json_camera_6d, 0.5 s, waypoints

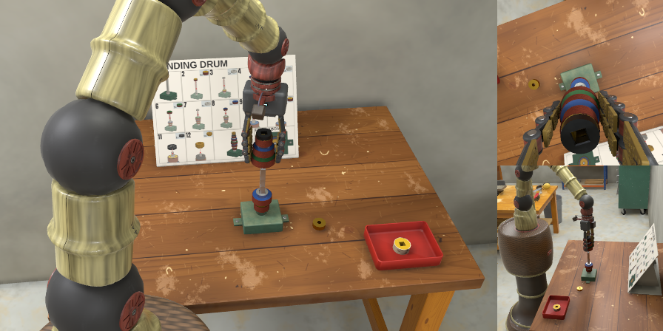R 35 -30 1218, -1 77 64, -99 -11 12, 56. Camera 1783, 1 -77 -64
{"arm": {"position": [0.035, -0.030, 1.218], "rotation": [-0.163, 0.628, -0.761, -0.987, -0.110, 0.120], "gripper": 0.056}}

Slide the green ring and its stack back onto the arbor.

{"arm": {"position": [0.034, 0.005, 1.249], "rotation": [-0.163, 0.627, -0.762, -0.987, -0.110, 0.120], "gripper": 0.046}}
